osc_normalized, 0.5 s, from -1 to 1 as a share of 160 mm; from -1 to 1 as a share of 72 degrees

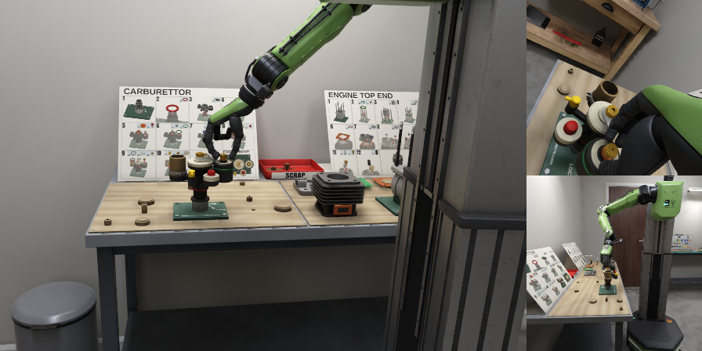R 289 -405 148, -1 0 -100, 98 -17 -1, 24, tips 15 27 124, 23 66 125, 6 67 125, -10 40 66. Base. Camera 220 719 414, -2 -96 -27, -100 1 4

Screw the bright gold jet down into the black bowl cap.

[0.000, -0.002, 0.001, -0.002, -0.002, 0.001, 0.73, 0.000, 0.032, 0.000, -0.003, -0.023, 0.003, 0.001, -0.035, 0.001, 0.000, 0.000, 0.000, 0.000, 0.000, 0.000]
